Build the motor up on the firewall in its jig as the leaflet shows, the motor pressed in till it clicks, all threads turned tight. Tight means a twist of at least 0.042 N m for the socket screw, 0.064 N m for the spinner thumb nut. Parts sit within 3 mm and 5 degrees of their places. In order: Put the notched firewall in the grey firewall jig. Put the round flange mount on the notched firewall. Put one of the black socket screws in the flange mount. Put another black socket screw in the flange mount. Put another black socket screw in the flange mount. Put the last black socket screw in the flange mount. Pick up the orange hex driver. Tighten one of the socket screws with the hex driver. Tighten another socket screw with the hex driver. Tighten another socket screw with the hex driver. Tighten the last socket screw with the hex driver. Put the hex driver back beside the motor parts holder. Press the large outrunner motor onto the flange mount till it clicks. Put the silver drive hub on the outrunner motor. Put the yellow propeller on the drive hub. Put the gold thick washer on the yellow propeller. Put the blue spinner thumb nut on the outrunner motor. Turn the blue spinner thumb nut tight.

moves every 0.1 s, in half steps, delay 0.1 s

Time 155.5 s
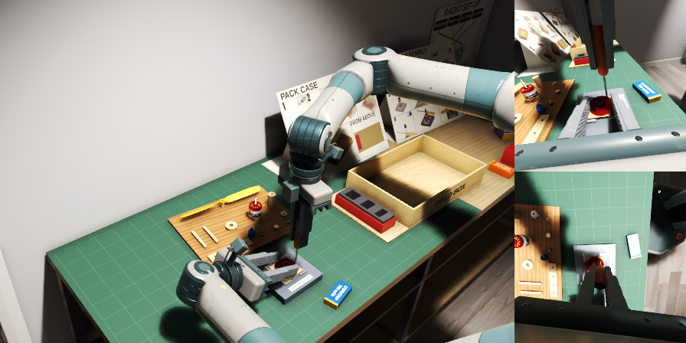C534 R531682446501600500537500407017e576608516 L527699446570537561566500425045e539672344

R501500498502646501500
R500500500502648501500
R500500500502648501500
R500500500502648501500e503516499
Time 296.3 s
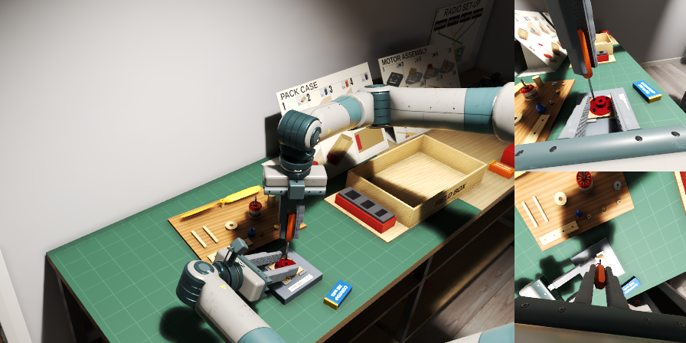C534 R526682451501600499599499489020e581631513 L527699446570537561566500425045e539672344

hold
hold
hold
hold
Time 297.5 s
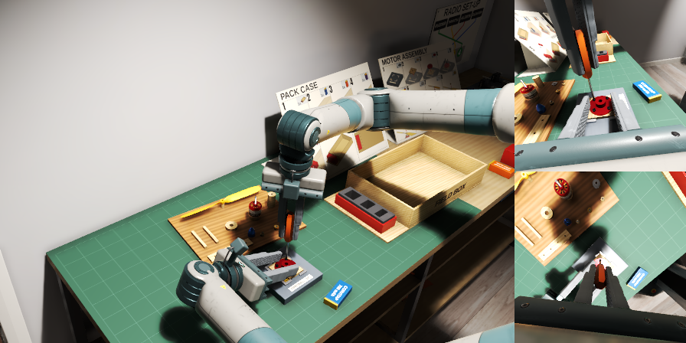C534 R526682451501600499597499477020e581631513 L527699446570537561566500425045e539672344

R503494499
R503490499
R501484498502492501500
R501484498500456500500
R501488498500414500500e489452512
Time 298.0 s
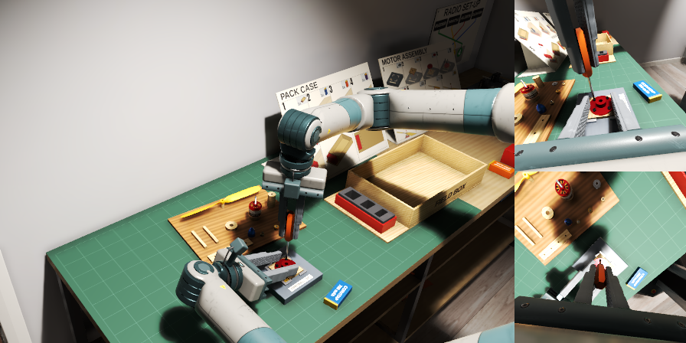C534 R526681451500600500598500482020e581630513 L527699447570537561566500425045e539672344

R501494498500380500500e490444515
R501496498500364500500
R501498498499358502500
R501498498497354501500
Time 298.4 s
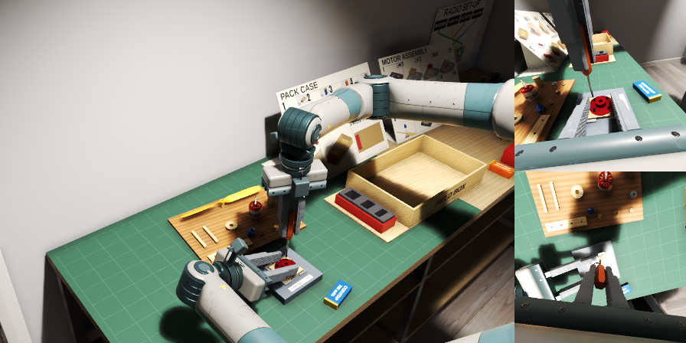C534 R526680451501600500589499546020e580623515 L527699446570537561566500425045e539672344

R503498499499354502500
R501498498499352502500
R503498499500354500500
R501498498500352500500
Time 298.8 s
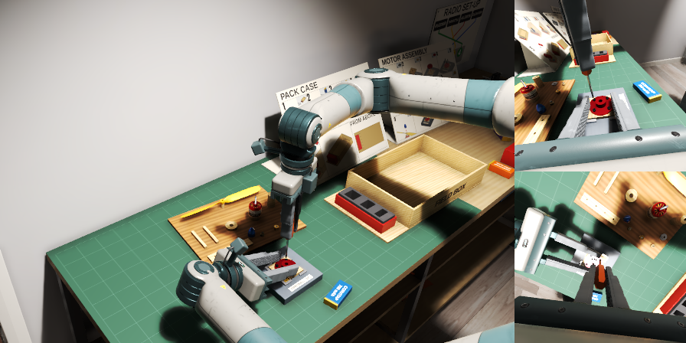C534 R526681451500600500522500598020e580620516 L527699447570537561566500425045e539672344

R501498498500354500500e493472503
R501498498499352502500
R501498498499352502500
R501498498497352501500
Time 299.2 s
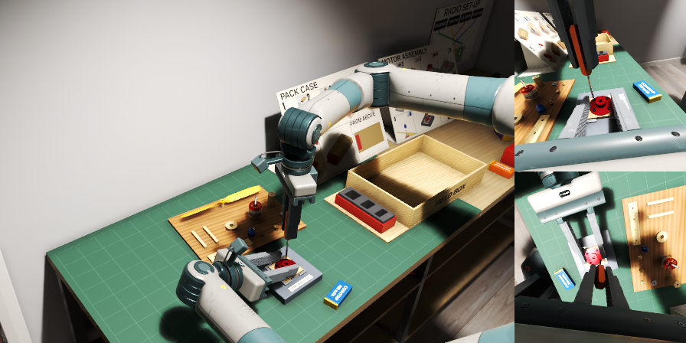C534 R526680451500600500456500590020e579616517 L527699447570537561566500425045e539673344

R501498498500352500500
R501498498500354500500
R501498498500354500500
R503498499500352500500
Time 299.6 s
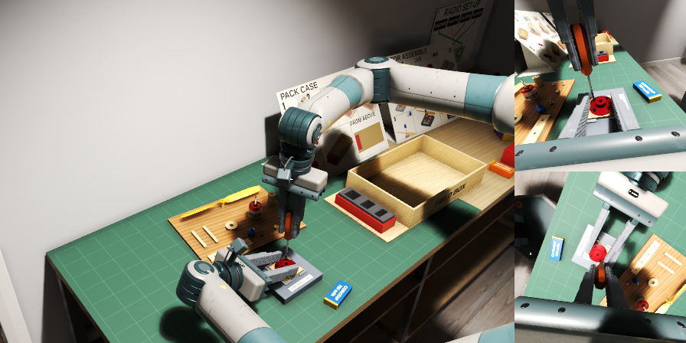C534 R526681451500600500406500533020e579613517 L527699447570537561566500425045e539673344

R501498498500352500500
R501498498500352500500
R501498498500354500500
R501498498500354500500
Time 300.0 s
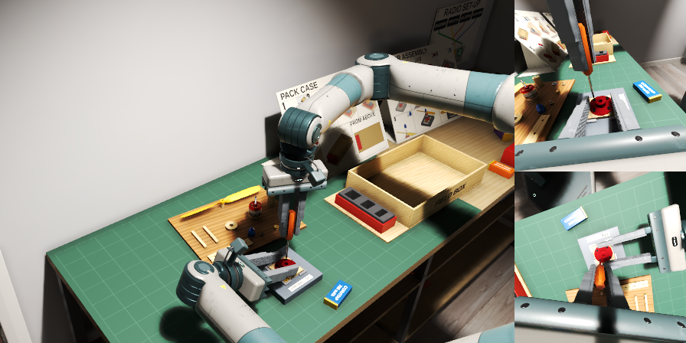C534 R526681451500600500410500457020e578611518 L527699447570537561566500425045e539673344

R501498498500354500500
R501498498500352500500e494480498
R501498498500352500500
R501498498498352499500
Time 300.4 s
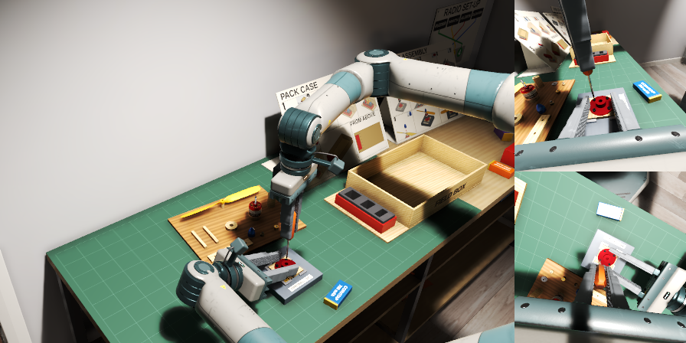C534 R526681451500600500475500403020e578608518 L527699447570537561566500425045e539673344

R501498498498352499500
R501498498500360500500
R501500498499396502500
R501504498499438502500
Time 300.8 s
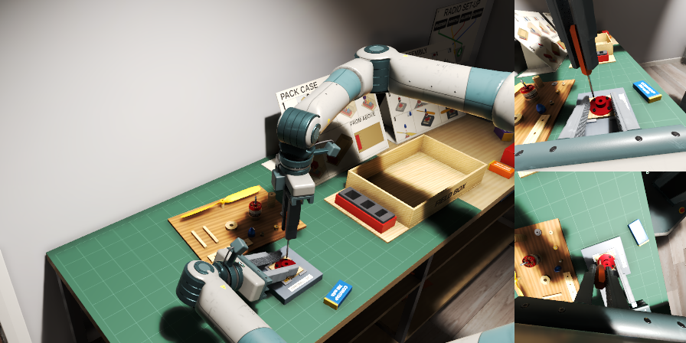C534 R526681451501600500537500407020e578607518 L527699447570537561566500425045e539673344

R501508498
R501508498
R501508498
R501506498
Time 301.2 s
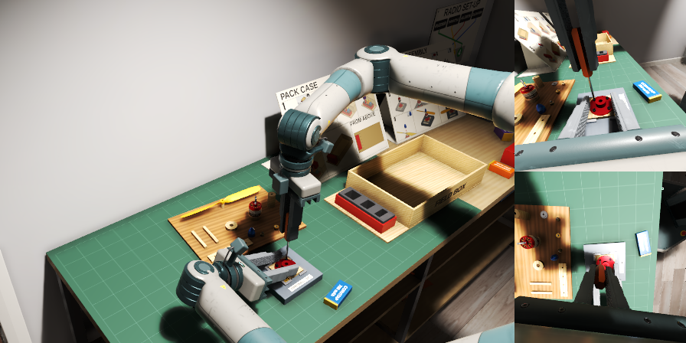C534 R526682451500600500548499412020e578607518 L527699447570537561566500425045e539673344

hold
R503502499500506500500
R503502499500542500500
R503502499500586500500
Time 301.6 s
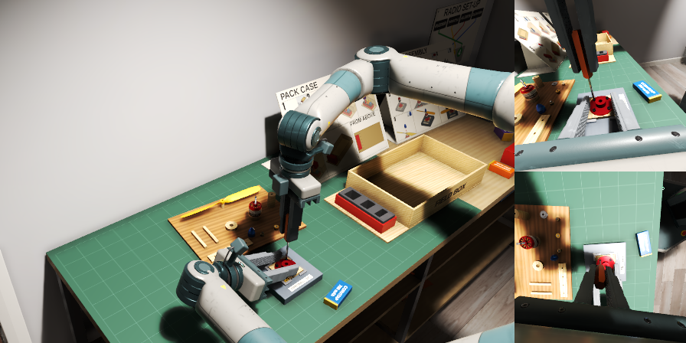C534 R526682451500600500544500410020e578608518 L527699446570537561566500425045e539673344

R501502498501622498500
R501502498501640498500e499514497
R501502498501646498500
R502502497500650500500
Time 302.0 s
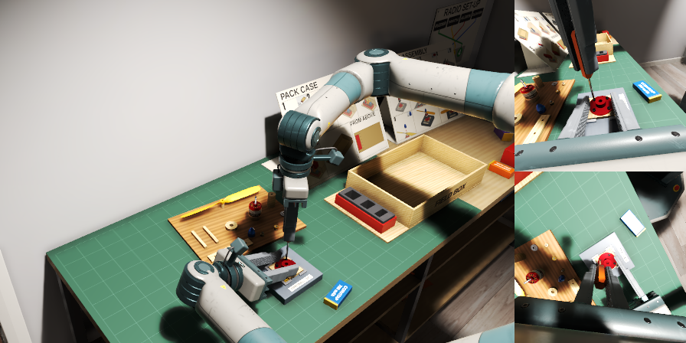C534 R526682451501600500480500402020e578609518 L527699446570537561566500425045e539673344

R504502498500650500500
R504502498500650500500
R501502498500650500500
R501502498500650500500
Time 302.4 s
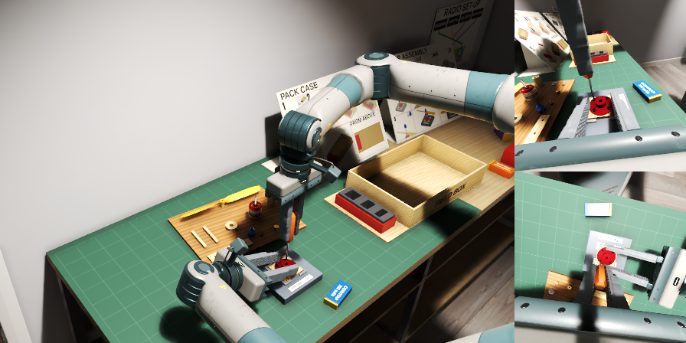C534 R526682451500600500412500453020e579612517 L527699447570537561566500425045e539673344

R501502498500650500500e501518496
R501502498500650500500
R501502498500650500500
R501502498500650500500
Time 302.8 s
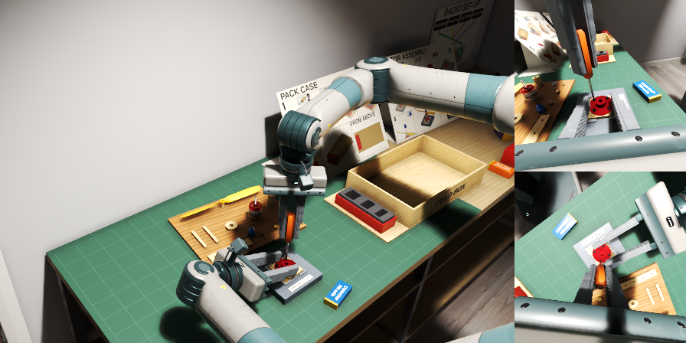C534 R526682451501600500402501520020e579615517 L527699446570537561566500425045e539672344

R501502498500650500500
R501502498500650500500
R501502498500650500500
R499502497502650501500e502520497
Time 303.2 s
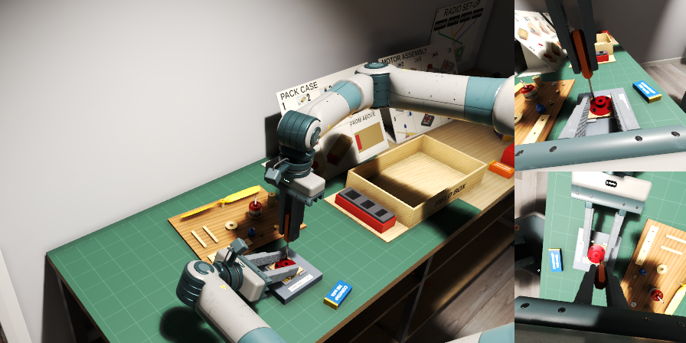C534 R526682451501600500445501583020e580618517 L527699446570537561566500425045e539672344

R499502497502650501500
R499502497502650501500
R501502498502650501500
R501502498502650501500
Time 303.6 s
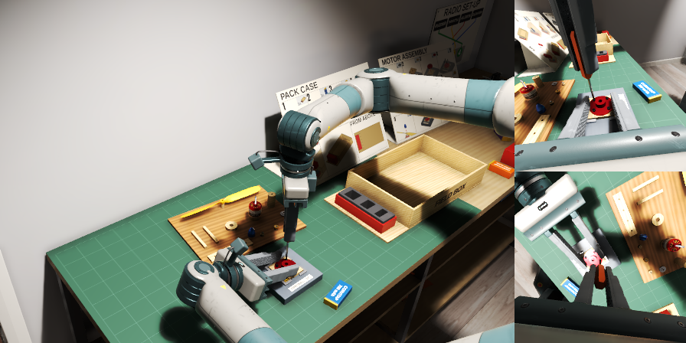C534 R526682451501600500520500598020e580621516 L527699446570537561566500425045e539673344

R501502498502650501500
R501502498500644500500
R500502500500606500500
R500502500500564500500
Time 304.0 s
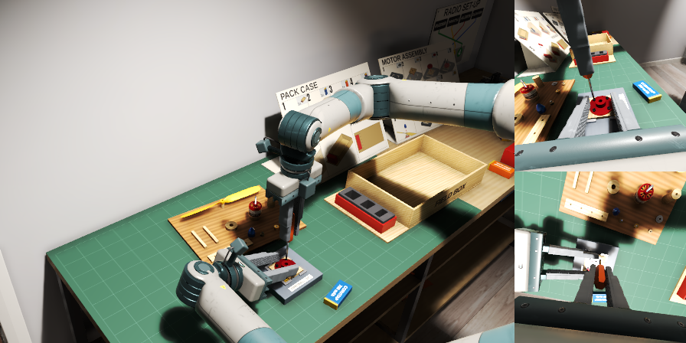C534 R526682451500600499584500555020e581625515 L527699446570537561566500425045e539673344

hold
hold
hold
hold
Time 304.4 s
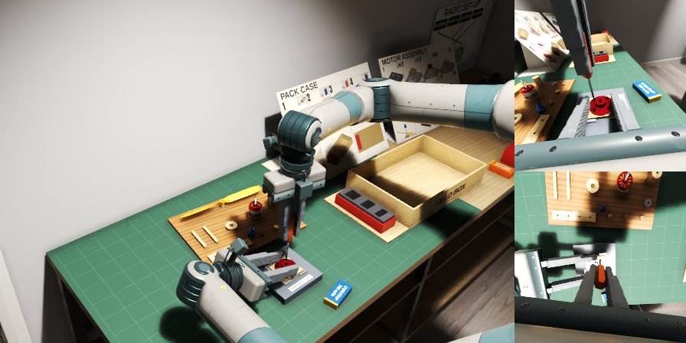C534 R526682451501600499587500549020e581626515 L527699446570537561566500425045e539673344

hold
hold
hold
hold
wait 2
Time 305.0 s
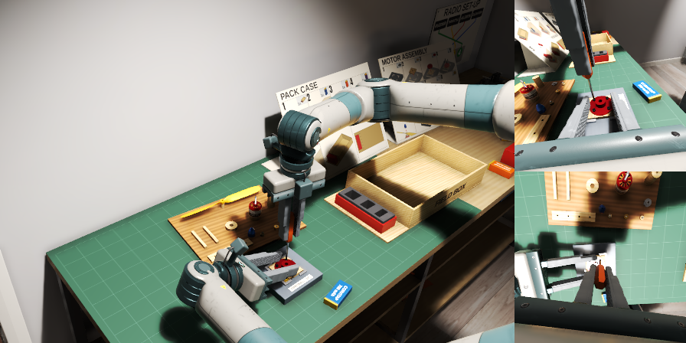C534 R526682451501600499587500549020e581626515 L527699446570537561566500425045e539673344

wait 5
R501502498502540501500e498502496
R501502498503578499500
R500502500503612499500
R500502500501620498500
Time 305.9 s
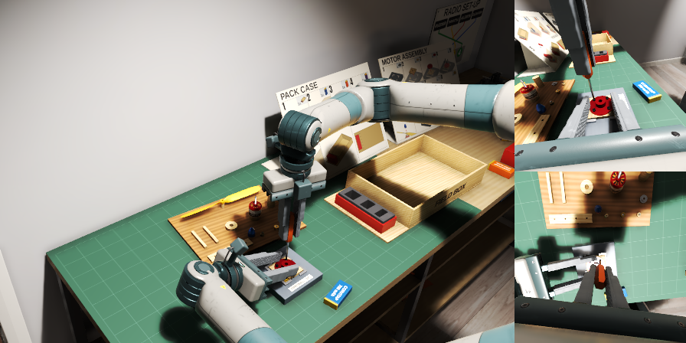C534 R526682451500600500596500529020e581627515 L527699446570537561566500425045e539672345

R500502500500592500500
R500502500500556500500
hold
hold
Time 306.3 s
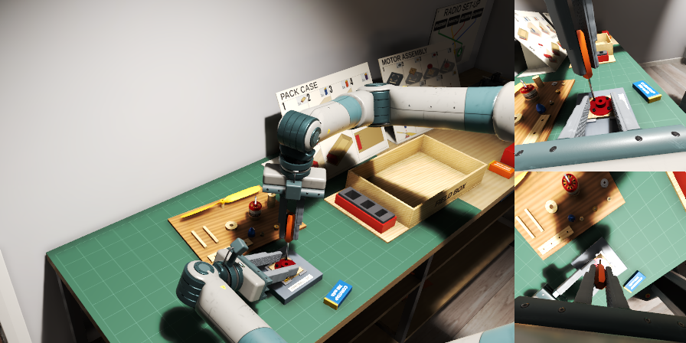C534 R526682451501600499599499483020e581629514 L527699446570537561566500425045e539672345

hold
hold
hold
hold
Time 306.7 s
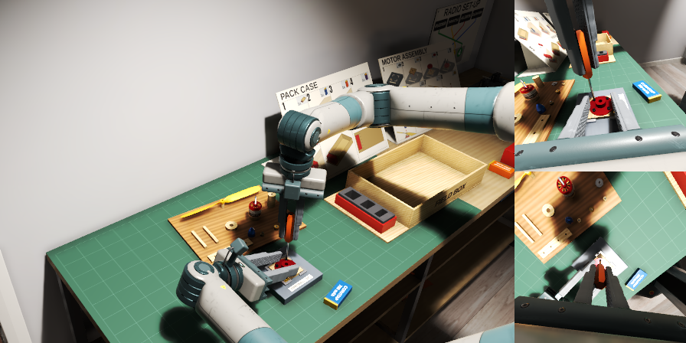C534 R526682451501600499598499481020e581629514 L527699446570537561566500425045e539672345

hold
hold
hold
hold
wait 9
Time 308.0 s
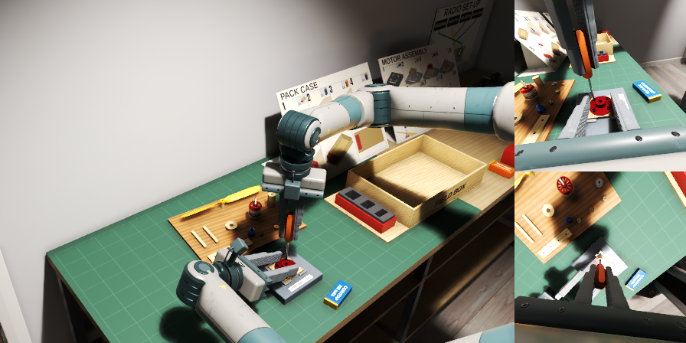C534 R526682451501600499598499481020e581629514 L527699446570537561566500425045e539672345

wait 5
R501502498502486501500
R501500498502472501500
R501496498502472501500
R500490500500480500500
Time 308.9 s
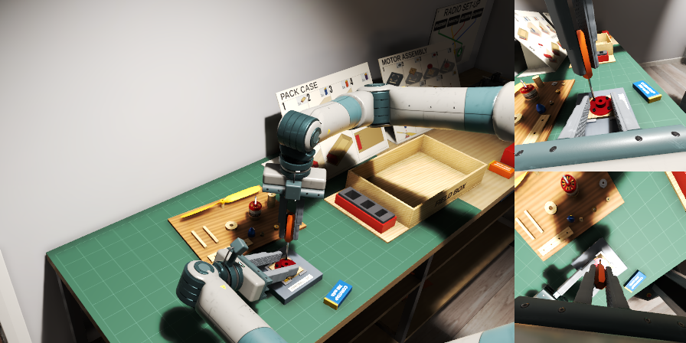C534 R526682451501600500600499491020e581629514 L527699446570537561566500425045e539672345

R502478501
R501464503
R499444516502490501500e494456513 L504498498
R497430534500482500500e500428526 L504494498
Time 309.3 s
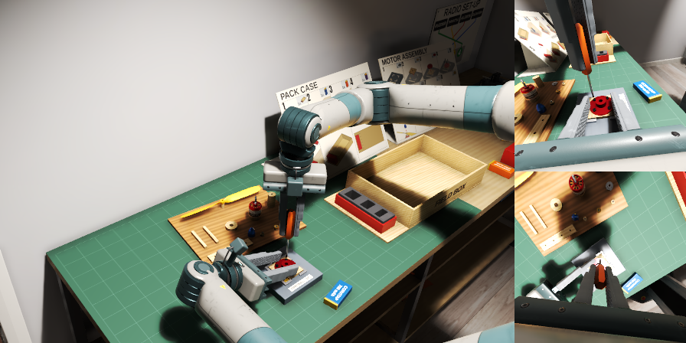C534 R526679452500600500600500495020e580626515 L527699447570537561566500425045e539672344

R493422565500474500500e516416542 L501490498
R491424590500470500500 L501486498
R490438613500470500500 L501486498
R488454627500468500500
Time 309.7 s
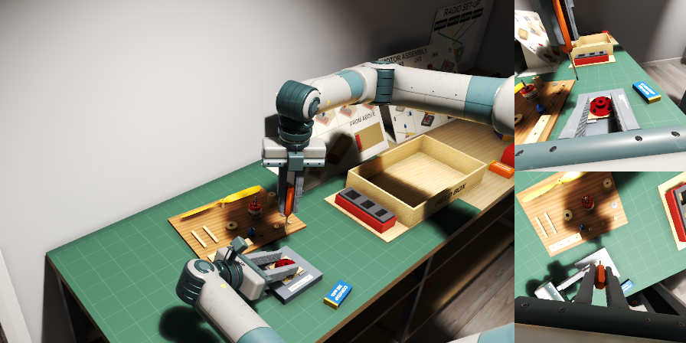C534 R524668464501600500600499510020e584614522 L527698446570537561566500425045e539672344

R485470634500468500500
R486484637500468500500
R485494639502470501500
R485502639502470501500 L501498498
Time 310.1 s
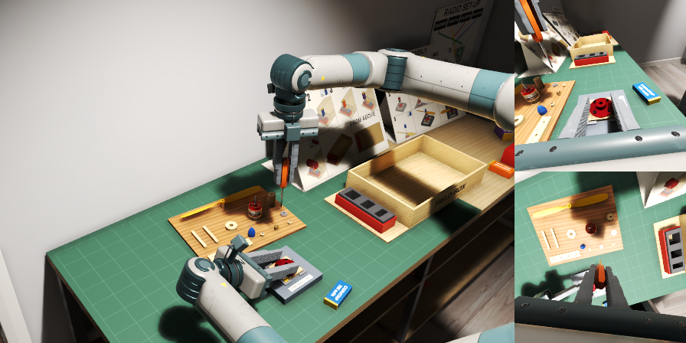C534 R522664484501600499597499526020e593611529 L527698446570537561566500425045e539672344

R486512637502470501500
R488522631502470501500
R490534609502468501500
R494540582502470501500
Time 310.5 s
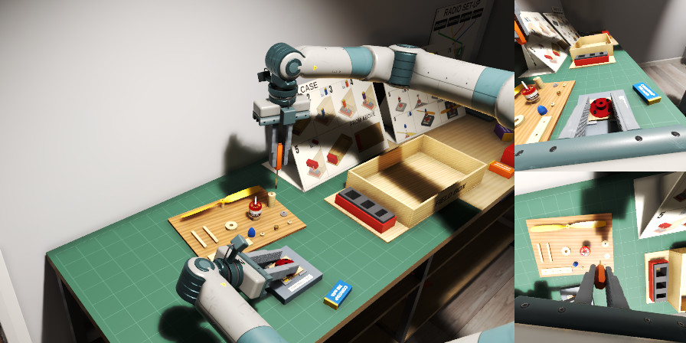C534 R520667505501600499591499541020e600610532 L527698447570537561566500425045e539672344

R497540548502478501500
R500534522
R501526506
R501516498
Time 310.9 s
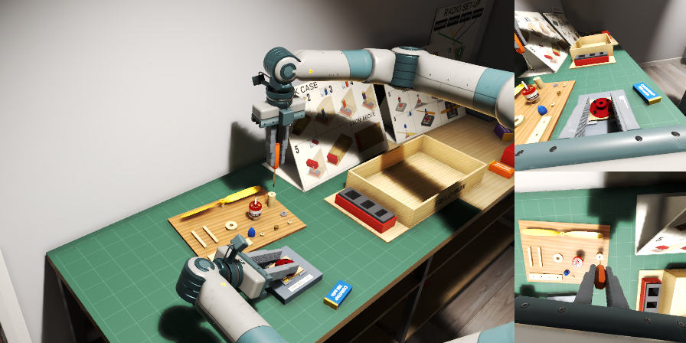C534 R520673511501600500587499550020e602612533 L527698447570537561566500425045e539672344

R501508498
hold
hold
hold
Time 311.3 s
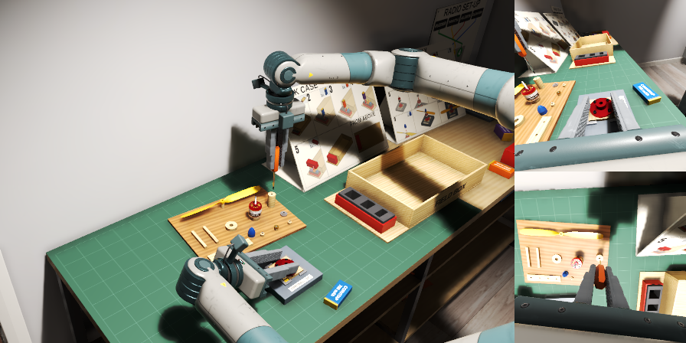C534 R520675511501600500587500550020e602613533 L527698447570537561566500425045e539672344

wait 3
R501496496
hold
hold
R498500496
R497506498
R497512498
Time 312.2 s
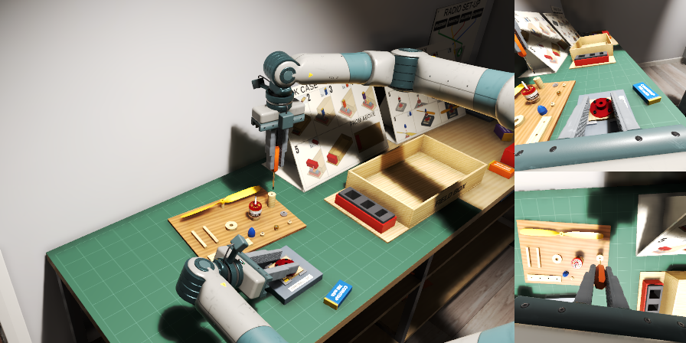C534 R519675511501600500587500550020e601613532 L527698447570537561566500425045e539672344

R498516499
R499514497
R501512496
R501510496
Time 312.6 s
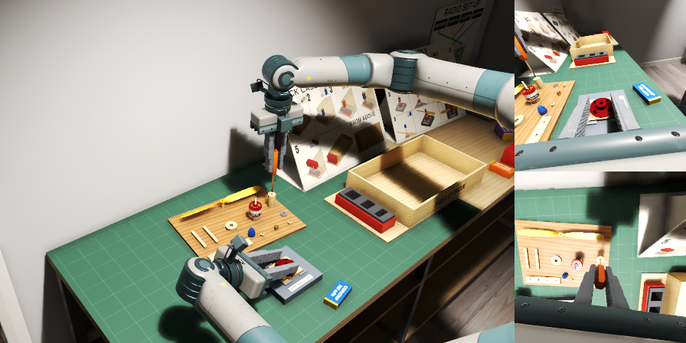C534 R519678511501600500587499550020e601614532 L527698447570537561566500425045e539672344

R502510497
R501510498
R501510498
R501510498
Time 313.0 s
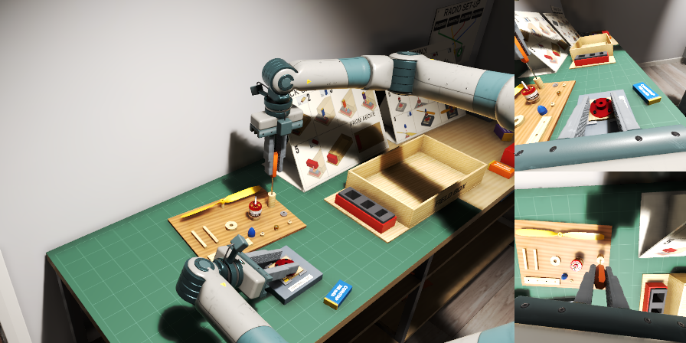C534 R519679511501600500587500550020e601615532 L527698447570537561566500425045e539672344

R502510497
R502510497
R502510497
hold
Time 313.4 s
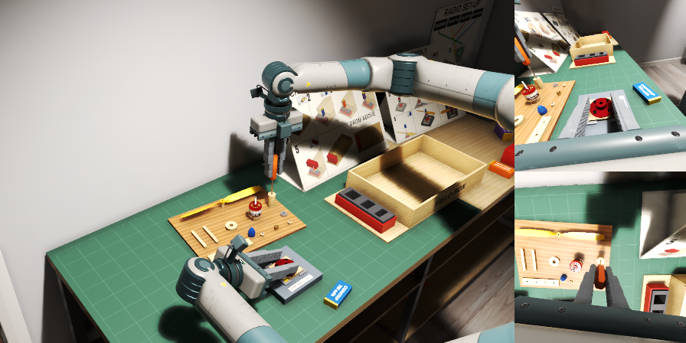C534 R519681511501600500587500550020e601616532 L527698447570537561566500425045e539672344

R501504498
hold
hold
R501500498
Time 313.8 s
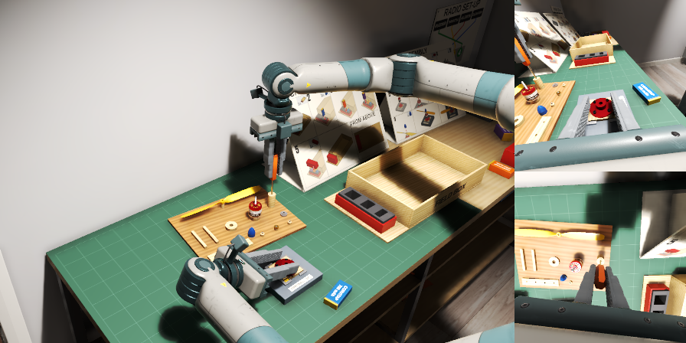C534 R519681511501600500587499550020e601616532 L527698447570537561566500425045e539672344

R501498498
hold
hold
R503498499
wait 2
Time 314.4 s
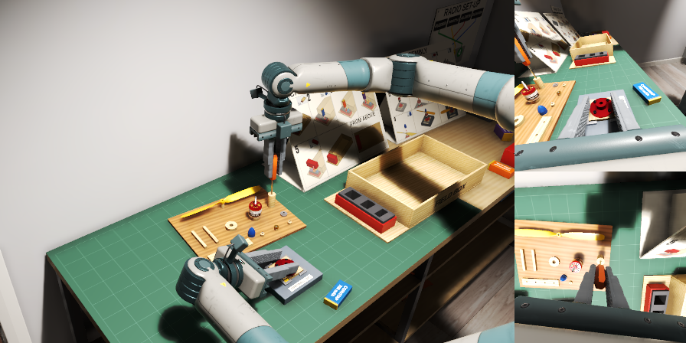C534 R519681511501600500587500550020e601616532 L527698447570537561566500425045e539672344

R503498499
R501500498
R501502498
hold
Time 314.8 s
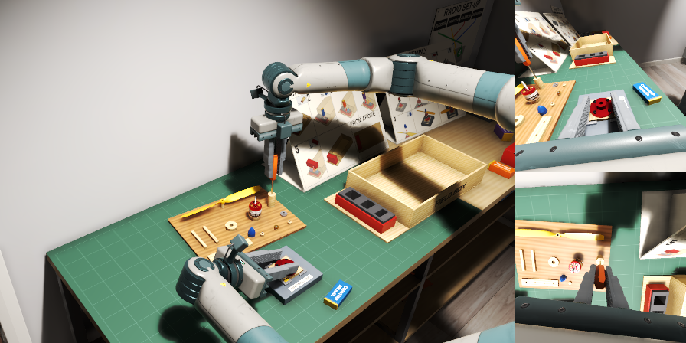C534 R519682511501600500587500550020e602616532 L527698447570537561566500425045e539672344

hold
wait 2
R501506498
R502512497
R502520497
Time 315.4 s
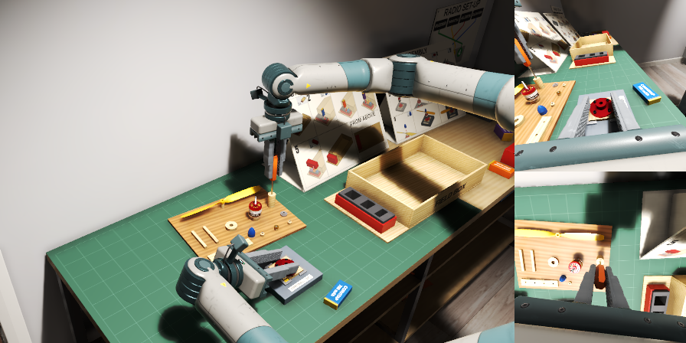C534 R519682512501600500587500550020e602616532 L527698447570537561566500425045e539672344

R502524497
R501522498
R501520498
R501516498
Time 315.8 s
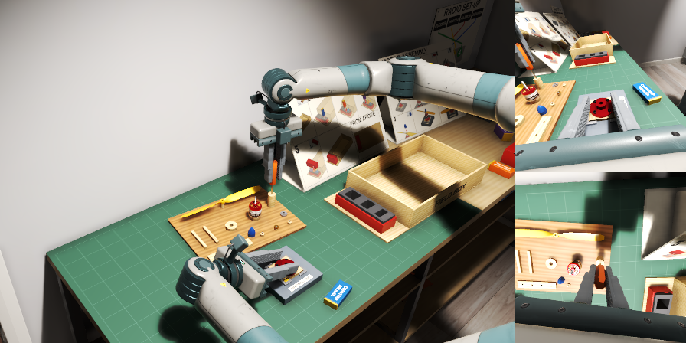C534 R519687511501600500587500550020e602618531 L527698447570537561566500425045e539672344

R501512498
hold
R501502498502500501514
hold
